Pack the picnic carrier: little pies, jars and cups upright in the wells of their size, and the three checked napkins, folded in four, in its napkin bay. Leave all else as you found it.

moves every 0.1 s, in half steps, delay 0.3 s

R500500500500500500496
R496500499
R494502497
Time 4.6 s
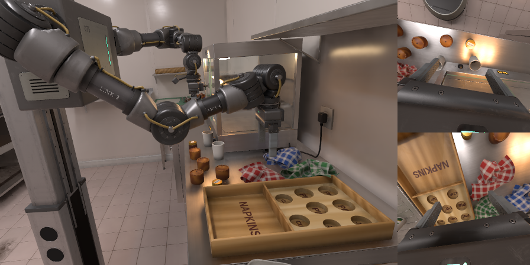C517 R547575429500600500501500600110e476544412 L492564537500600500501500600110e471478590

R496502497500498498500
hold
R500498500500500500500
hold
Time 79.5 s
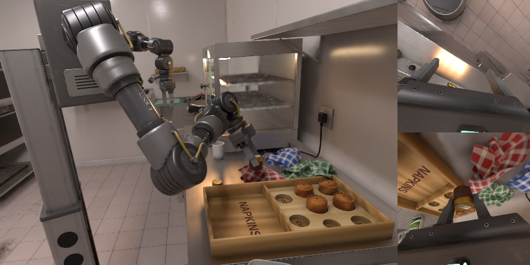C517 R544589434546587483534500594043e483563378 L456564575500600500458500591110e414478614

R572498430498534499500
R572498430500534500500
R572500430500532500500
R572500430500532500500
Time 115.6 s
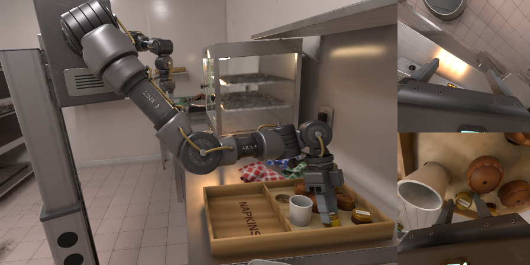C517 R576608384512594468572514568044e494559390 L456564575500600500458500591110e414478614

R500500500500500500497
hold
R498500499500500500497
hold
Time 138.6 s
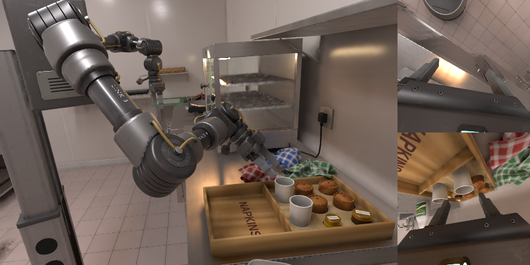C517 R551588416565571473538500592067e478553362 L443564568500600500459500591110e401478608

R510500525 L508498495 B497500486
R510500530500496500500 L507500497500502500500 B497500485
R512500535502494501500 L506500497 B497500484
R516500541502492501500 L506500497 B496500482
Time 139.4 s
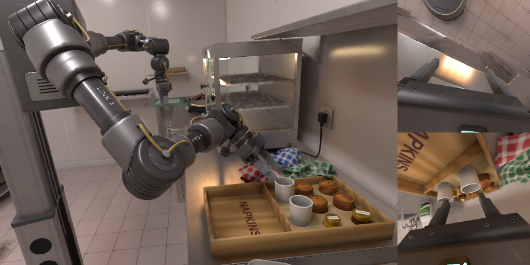C517 R549588411564571472540500592067e473553361 L453564560500600500469500595110e414478603

R522498557500492500500 L501500498 B495500477
R521498560500490500500 L501500498 B495500476
R520500559501490498500 L502498496500502500500 B495500477
R521500560501490498500 L503498499 B495500477
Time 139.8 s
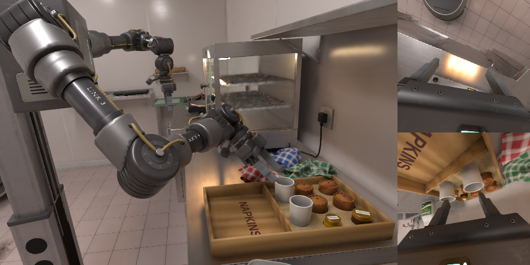C517 R549588409564571471541500591067e470552361 L459564554500600500476500597110e424478599

R521500562500490500500 B495500477
R522500561502490501500 B495500477
R522498563500490500500 B495500477
R520500559500490500500 B496500477
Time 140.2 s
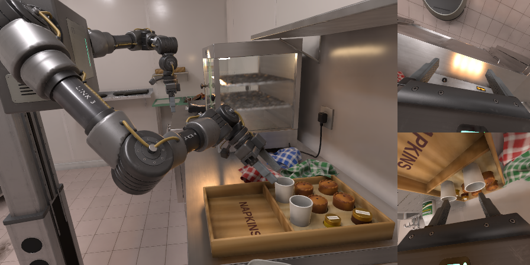C517 R549588408565570470542500591067e467551362 L465564546500600500485500599110e433478595

R522498559500490500500 L498500499 B496500478
R521500558500490500500 L498500501 B496500479
R520500557500490500500 L497500503500498500500 B496500481
R519500556500490500500 L497500505 B496500482
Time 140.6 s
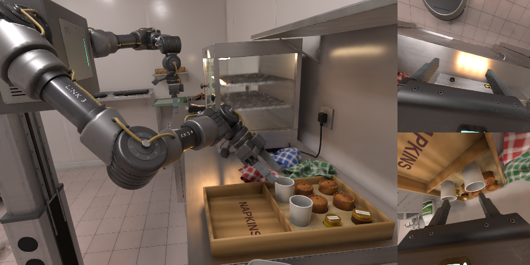C517 R549588408564571470542500591067e464549365 L469564539500600500492500600110e441478590

R516498555502492500500 L495500505 B496500483
R516498549502492500500 L495500503 B497500484
R513500544500492500500 L495500503500498500500 B497500486
R514500542500492500500 L497500504 B497500488
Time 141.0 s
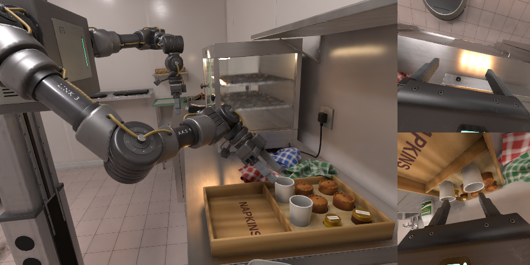C517 R549588409564571471541500591067e462547367 L472564534500600500497500600110e447478586

R513498539500494500500e516486525 L495500505500498500500 B498500490
R510498534500496500500 L493500507 B499500492
R507500528500496500500 L494500509500498500500 B499500494
R506500523500496500500 L495500507 B499500495
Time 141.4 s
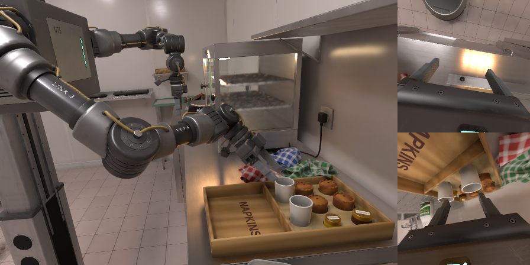C517 R549588411565571472540500592067e460546370 L473564530500600500500500600110e451478583

R503500517 L495500505500498500500
R502500514500498500500 L495500505500498500500
R502500512 L495500507500498500500
R500500510500498500500 L495500505
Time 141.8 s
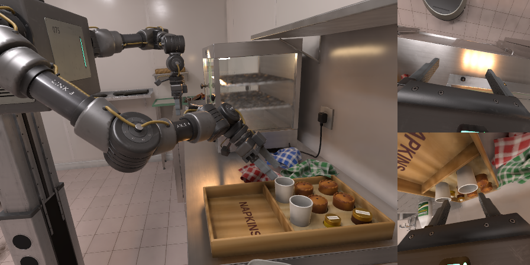C517 R550588413565571472539500592067e460544373 L473564530500600500501500600110e452479583

hold
R500500500
hold
hold
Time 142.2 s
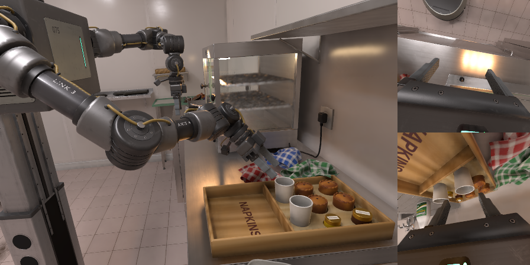C517 R550588415565571473538500592067e461543375 L473564531500600500500500600110e450479584

hold
hold
hold
hold
hold
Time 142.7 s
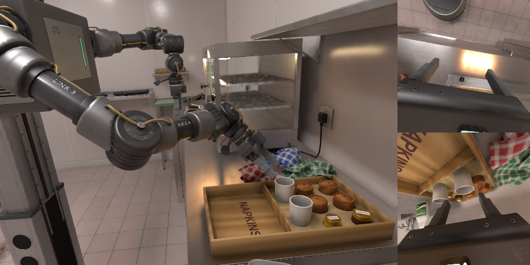C517 R550588415565571473538500593067e461543375 L473564531500600500500500600110e450479584

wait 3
R500498500 L500506500
Re500512498 L500514500e500514500
Re500522498 L500520500e500522500
Re502530498 L500526500e500528500
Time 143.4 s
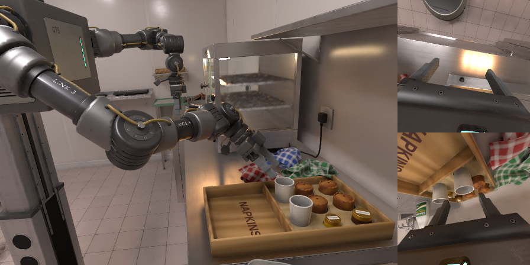C517 R550588416565571473538500593067e461543375 L473564531500600500500500600110e450479584

Re502532498 L500532500e500532500
R500498500e502536500 L498536500e500538500
Re502538500 L500540500e500540500
Re504538503 L500540500e500542500
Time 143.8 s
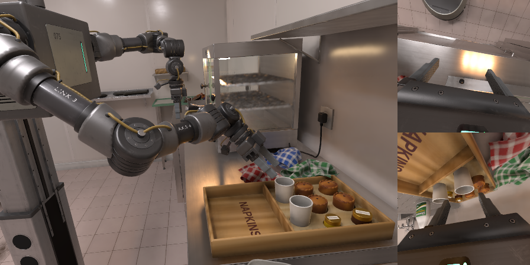C517 R550588415565571473538500593067e461547374 L473569531500600500500500600110e450483584

Re504538503 L500542500e500542500
Re503536505 L500538500e500540500
R500500500e503534505 L500536500e500536500
Re503530505 L498530500e500532500
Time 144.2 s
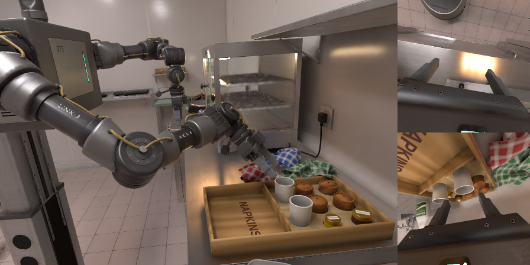C517 R550588416565571473538500593067e461555374 L473577531500600500500500600110e450491584

R500500500e503522505 L498526500e500526500
Re502516502 L500518500e500518500
L500510500
hold
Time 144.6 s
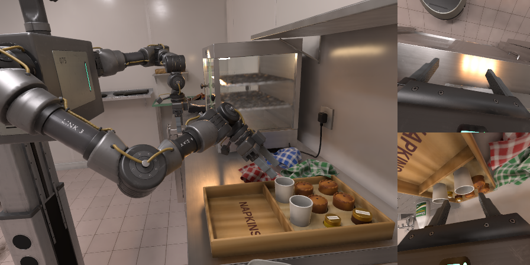C517 R550588416565571473538500593067e462562375 L472584531500600500500500600110e450499584

hold
L500502498
L504504488498504498500
L513508472493512493500
L522512451488520488500
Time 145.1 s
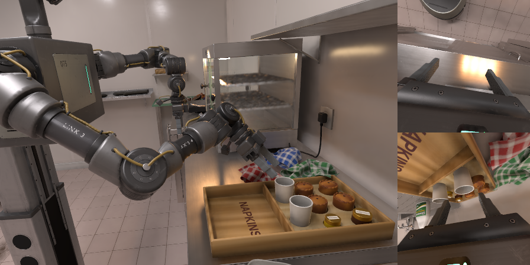C517 R551587416565571473538500593067e462564376 L473586531500600500500500600110e450501584

L530514428482530483500
L539514405477536478500
L545512382472542471500
L548506364469544463500e520562475
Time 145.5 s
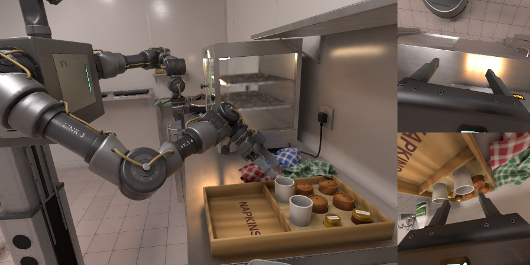C517 R551588416565571473538500593067e462564376 L475588526504600495507504600110e452503583

L548496350466544456500e518574473
L547482341465540452500e519576469
L547466339464534446500e514584464
L549450346465526442500e506594460
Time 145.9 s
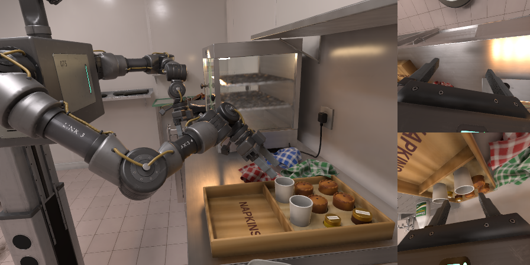C517 R551588416565571473538500593067e462564376 L484590502519595474538517591110e456512578

L548438360467514440500e499604457
L550432386473502441500e491608456
L551430419478488446500e481612454
L552436452485474455500e471616451
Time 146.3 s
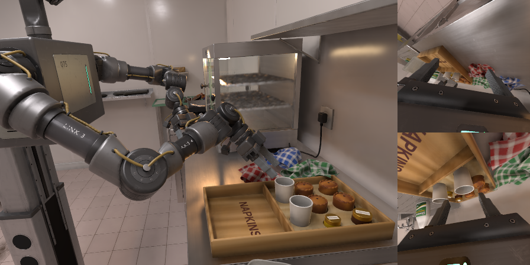C517 R551588416565571473538500593067e462564376 L493584470540574446566518573110e460528570

L551452486491464466500e459616449
L546476519499458480500e449612450
L537504546507454495500e439610448
L522530564513456510500e435602447
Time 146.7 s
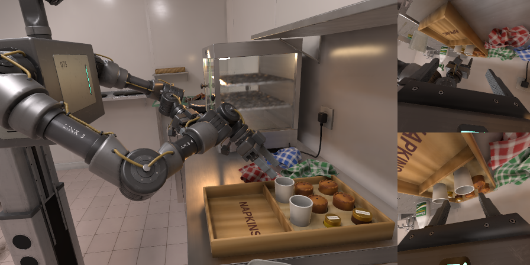C517 R551588415565571473538500593067e462564376 L504571451566546440566505575110e458550560

L505554574515458523500e431592449
L486572575515464533500e434576455
L469582570514472539500e439558462
L456586562514478543500e446544469
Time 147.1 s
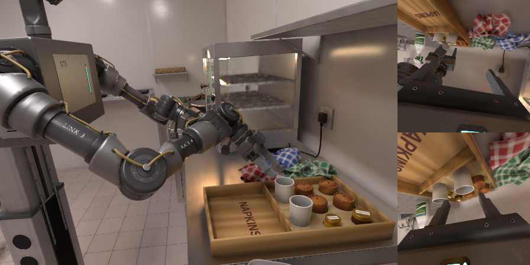C517 R551588416565571473538500593067e462564376 L511571458582544464541498591110e446571549

L447584552510484542500e449538474
L443576540506490539500e453532476
L445566528502494537500e459526477
L452552521501496531500
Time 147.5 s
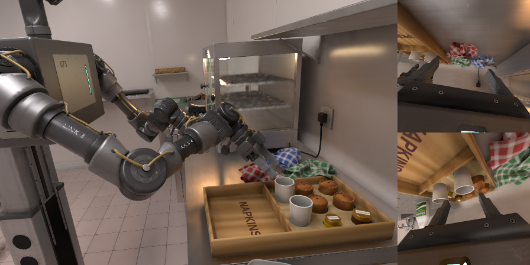C517 R550588415565571473538500593067e462564376 L505587472573567486522496597110e432586539

L462538512501498522500
L476522508502500512500
L489510504501500506500
hold
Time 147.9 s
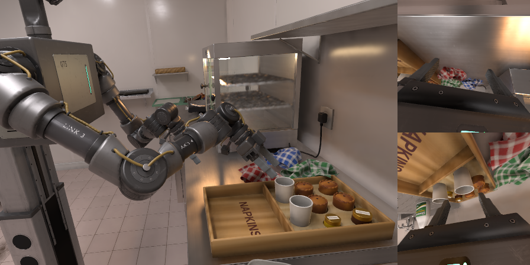C517 R551588416565571473538500593067e462564376 L496599478556582490519499598110e422592534

hold
hold
L515500496500500502494
L531502495501498504481
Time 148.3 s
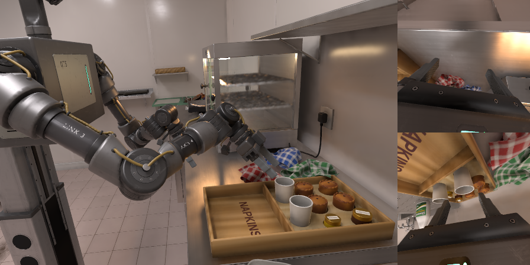C517 R551588416565571473538500593067e462564376 L491603480549587491518500598110e420594533

L552502490501498506500
L567504488501498508470
L575504487501498508500
L575504487503498509487
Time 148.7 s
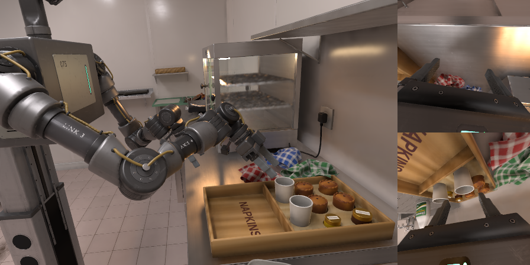C517 R550587416565571473538500593067e462564376 L494604479548587491518500598108e421594530

L575502489503498509500
L575502489503498509487
L575502489503498509500
L571502489501498508494
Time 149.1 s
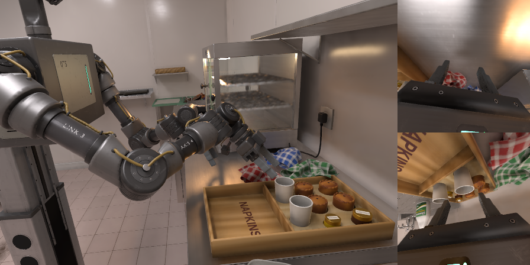C517 R551588415565571473538500593067e462564376 L509605476542590492517500599065e429591516

L558502489501498506500
L544500493501498504500
L523498497
L508498501500500500500
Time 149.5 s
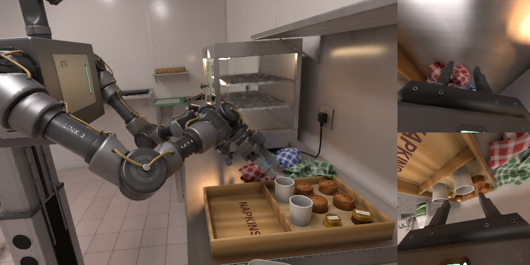C517 R551588415565571473538500593067e462564376 L526605474535593494515500599046e440584505

hold
L500500500
hold
hold
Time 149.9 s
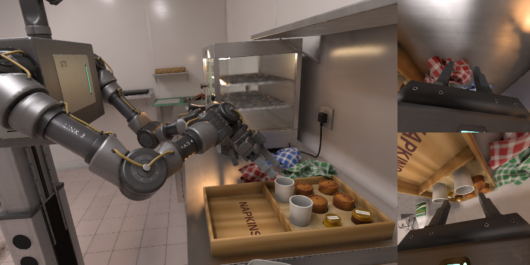C517 R551588416565571473538500593067e462564376 L530605473534594495515500599046e444580501

hold
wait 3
L502504500
L506510501
L510518500
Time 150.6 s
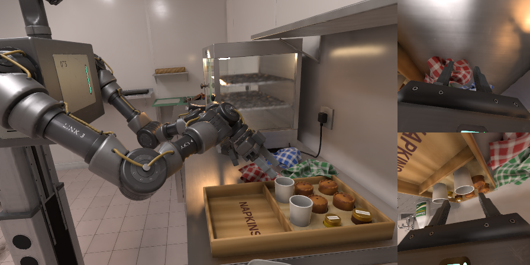C517 R550588416565571473538500593067e462564376 L530605473534594495515500599046e444581501

L514522498
L516524499
L514524498
L514524498
